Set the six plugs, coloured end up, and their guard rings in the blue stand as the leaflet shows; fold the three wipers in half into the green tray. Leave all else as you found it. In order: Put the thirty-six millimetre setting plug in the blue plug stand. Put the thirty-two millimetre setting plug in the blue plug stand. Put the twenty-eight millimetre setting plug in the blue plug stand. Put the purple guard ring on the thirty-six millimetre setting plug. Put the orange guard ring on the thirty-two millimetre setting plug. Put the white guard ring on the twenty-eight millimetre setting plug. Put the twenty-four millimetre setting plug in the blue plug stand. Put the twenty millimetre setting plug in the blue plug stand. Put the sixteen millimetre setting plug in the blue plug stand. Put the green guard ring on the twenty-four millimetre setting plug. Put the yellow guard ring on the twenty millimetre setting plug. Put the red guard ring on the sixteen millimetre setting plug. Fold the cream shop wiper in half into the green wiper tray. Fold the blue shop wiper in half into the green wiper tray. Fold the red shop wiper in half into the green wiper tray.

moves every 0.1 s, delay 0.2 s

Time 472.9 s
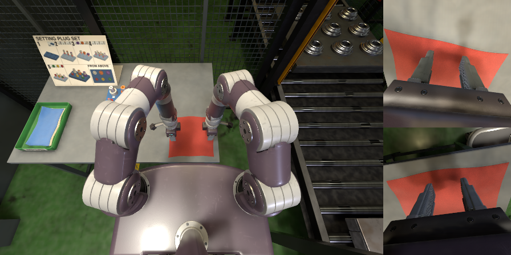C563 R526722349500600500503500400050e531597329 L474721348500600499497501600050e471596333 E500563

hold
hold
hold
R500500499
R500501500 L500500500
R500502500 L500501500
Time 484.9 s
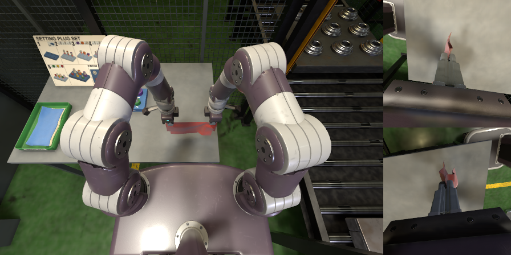C563 R526684350499600500503500400002e533565317 L474684348500600500497500600002e467563320 E500563

B499534499
B498544499
B497552500
B497559500
B497563499
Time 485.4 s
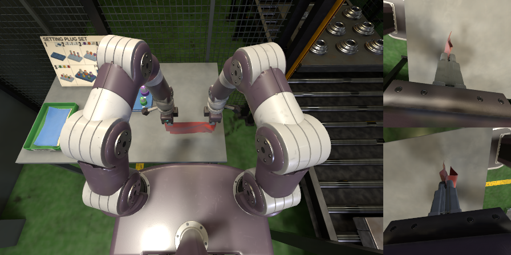C563 R525684350499600500503500400002e529565317 L473684348500600500497500600002e463563320 E500563

B497566499
B497567499
B497565499
B497561500
B497556500
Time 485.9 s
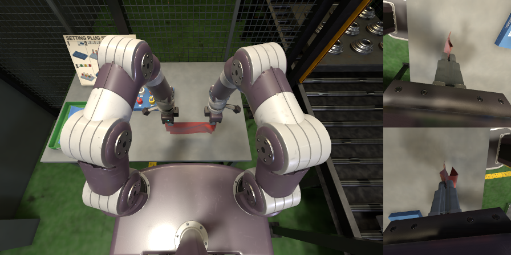C563 R526684350499600500503500400002e531565317 L474684348500600500497500600002e464563320 E500563

B498548499
B498539499
B498530500
B499518500
B500508501
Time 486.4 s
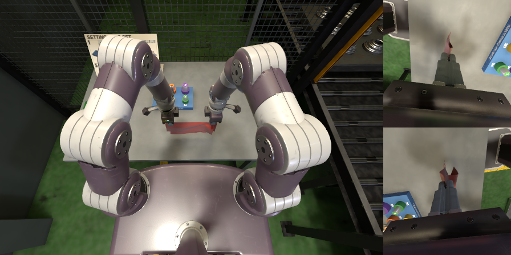C563 R527684350500600500503500400002e534565317 L475684348500600500497500600002e468563320 E500563

B503503506
B508506515
B513511525
B518516536
B522520545
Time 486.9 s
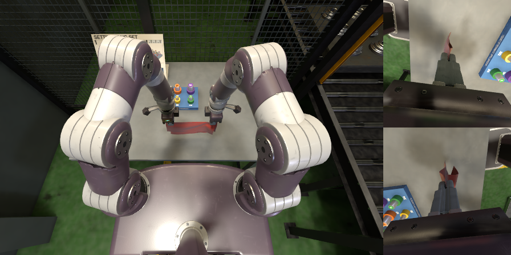C563 R525684350499600500503500400002e530565320 L473684349499600500497500600002e463563322 E500563

B526525554
B530529561
B533531567
B535534572
B536536577
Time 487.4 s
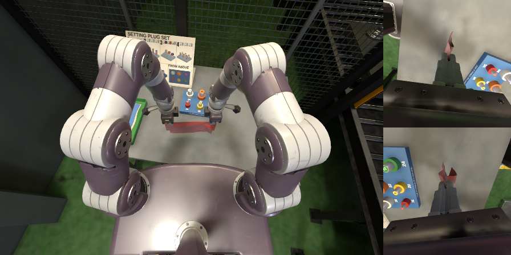C563 R526684350499600500503500400002e530565320 L474684348500600500497500600002e463563321 E500563

B538538580
B539538581
B538538580
B537538580
B536536576
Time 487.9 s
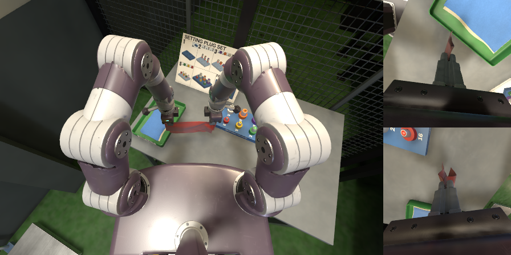C563 R526685349499600500503500400002e530565320 L474684348500600500497500600002e463563321 E500563

B534534572
B532531567
B529528560
B525524552
B522520544
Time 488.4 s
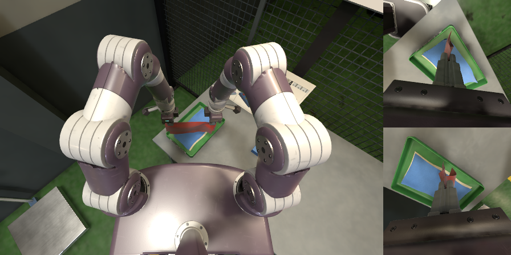C563 R526684349500600500503500400002e532565319 L474684347500600500497500600002e465563320 E500563

B517515534
B512511524
B507506514
hold
hold
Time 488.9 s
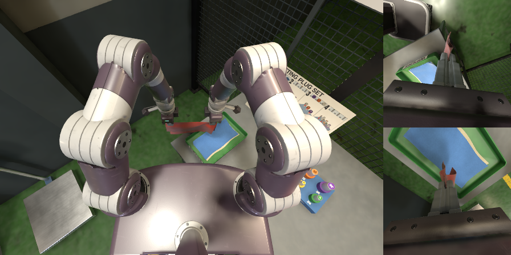C563 R527684349500600500503500400002e534565317 L475684347500600500497500600002e468563319 E500563

hold
hold
hold
hold
hold
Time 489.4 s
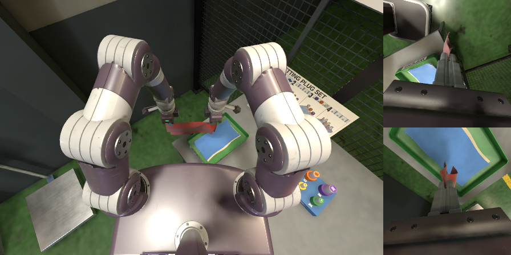C563 R526684350499600500503500400002e534565318 L474684348500600500497500600002e467563320 E500563

hold
hold
hold
hold
hold
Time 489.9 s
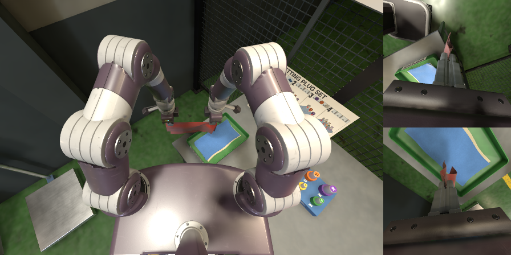C563 R526684350499600500503500400002e534565317 L474684348500600500497500600002e467563320 E500563

hold
R506499500500497500500 L506500495500497500500
R513499501500494499500 L514500491500494500500
R520499502500491499500 L522499486501491500500
R525499503501489500500 L527499483500489500500
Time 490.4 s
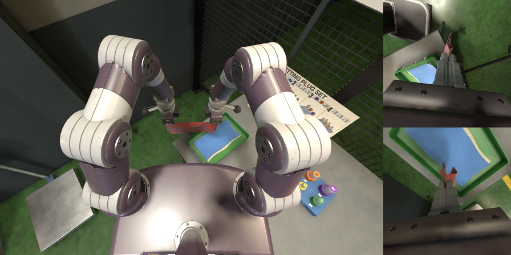C563 R528684350499600500506500400002e536565318 L476684347500600500494500600002e470563319 E500563

R526499503501489500500 L529499481500488500500
R525499502500489499500 L529499481500489499500
R523499502500489499500 L528499482500489499500
R521499501500490499500 L526499483499490499500
R520499500501491499500 L526500483499490499500
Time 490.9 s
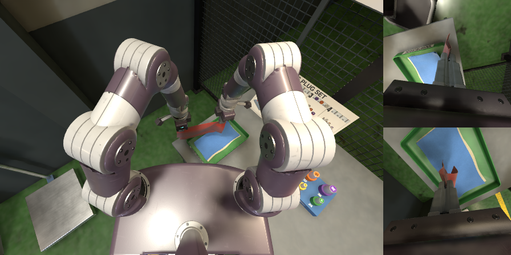C563 R540684352499600500526500403002e543565319 L490684339499600501475499597002e479562314 E500563

R519499500501491499500 L526500483500490499500
R518499499500491499500 L525499483500491500500
R518499498500492499500 L524499483499492500500
R517499497500493500500 L523499484499493499500
R516499497500493500500 L522499484500493499500
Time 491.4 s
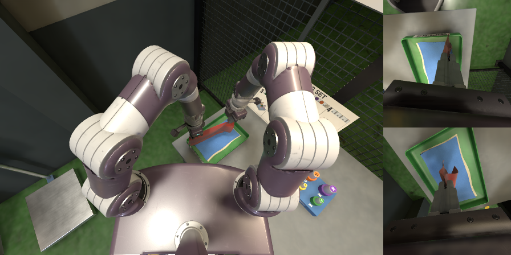C563 R551684352500600500542500409002e550565319 L504684330499600500458499591002e488562308 E500563

R515499496500493499500 L522499485500493499500
R515499495500494499500 L521499485500494499500
R514499495501494499500 L520499485499494499500
R513500494501495500500 L519500485499495500500
R513505493500496500500 L518506485500495500500
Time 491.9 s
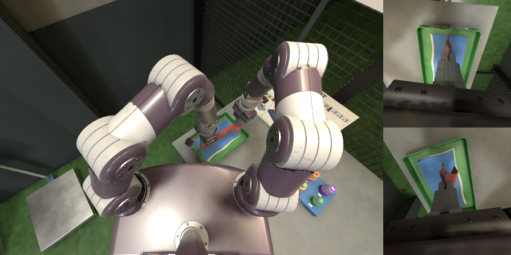C563 R560684350499600500553500415002e555564318 L515684323500600501447499585002e495563303 E500563

R512511493500496499500 L516511486500496499500
R509514494500497499500 L512514488500497499500
R505513496500498499500 L508513492
R502507497 L503508495500499500500
hold
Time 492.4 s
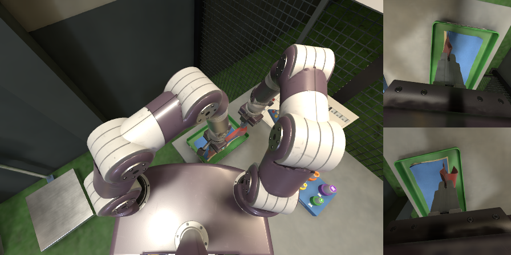C563 R566690347499600500559500419002e559569320 L524689317499600500441499581002e502568300 E500563

hold
hold
hold
L499500499
hold
